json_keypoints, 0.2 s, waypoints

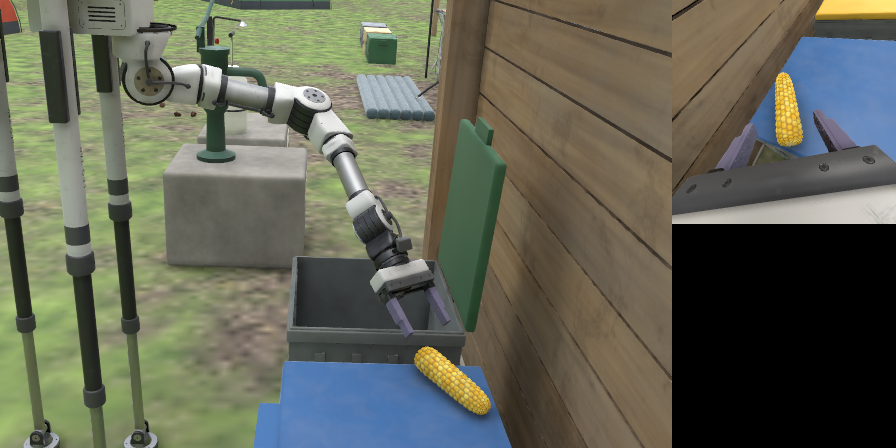R 820 -370 740, 43 -68 -59, -84 -54 0, 79. Camera 599 -1521 1386, 4 93 -37, 100 -2 4
{"arm": {"points": [767.8, -287.5, 810.3, 861.5, -343.0, 739.9, 778.2, -396.0, 739.9]}}

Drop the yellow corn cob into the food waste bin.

{"arm": {"points": [785.6, -318.0, 768.9, 879.7, -373.4, 698.7, 796.4, -426.5, 698.5]}}
